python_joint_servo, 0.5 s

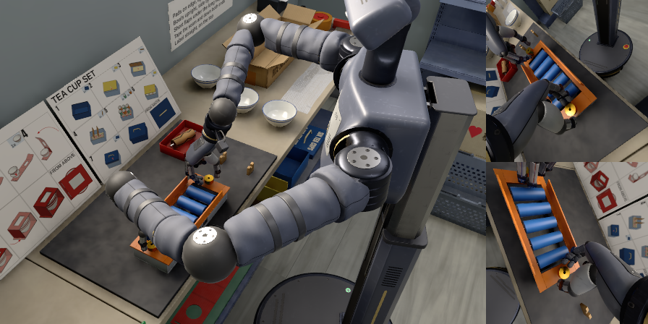R joints 87 27 -106 114 60 -70 78, 437 -34 91, -28 -8 -96, 92 27 -29, 33, tips 15 23 124, 23 70 126, 6 71 126, -10 41 63, -22 40 57. L joints 84 43 -100 85 107 -72 -81, 523 219 89, 14 26 -95, 46 84 30, 33, tips 15 -23 124, 24 -71 125, 6 -71 125, -10 -41 64, -22 -40 57. Torso joints 759. Base. Camera 206 921 1055, 10 -73 -68, -99 -17 3
right.servo_j([1.521, 0.477, -1.849, 1.991, 1.050, -1.225, 1.362])
right.gripper.move(0.033)
right.move_thumb(0.015, 0.023, 0.124)
right.move_index(0.023, 0.070, 0.126)
right.move_middle(0.006, 0.071, 0.126)
right.move_ring(-0.010, 0.041, 0.063)
right.move_little(-0.022, 0.040, 0.057)
left.servo_j([1.474, 0.757, -1.741, 1.490, 1.868, -1.263, -1.418])
left.gripper.move(0.033)
left.move_thumb(0.015, -0.023, 0.124)
left.move_index(0.024, -0.071, 0.125)
left.move_middle(0.006, -0.071, 0.125)
left.move_ring(-0.010, -0.041, 0.064)
left.move_little(-0.022, -0.040, 0.057)
torso.move(0.759)
base.move(0.000, 0.000, 0.000)

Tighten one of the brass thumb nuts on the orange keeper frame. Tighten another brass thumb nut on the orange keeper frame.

right.servo_j([1.568, 0.498, -1.896, 1.877, 1.433, -0.914, 0.092])
right.move_thumb(0.015, 0.022, 0.124)
right.move_index(0.023, 0.071, 0.125)
right.move_middle(0.006, 0.070, 0.126)
right.move_ring(-0.010, 0.041, 0.065)
right.move_little(-0.021, 0.040, 0.059)
left.servo_j([1.523, 0.872, -1.827, 1.673, 1.598, -0.944, -0.256])
left.move_index(0.024, -0.070, 0.125)
left.move_middle(0.006, -0.070, 0.125)
left.move_ring(-0.010, -0.040, 0.065)
left.move_little(-0.021, -0.040, 0.059)
torso.move(0.761)
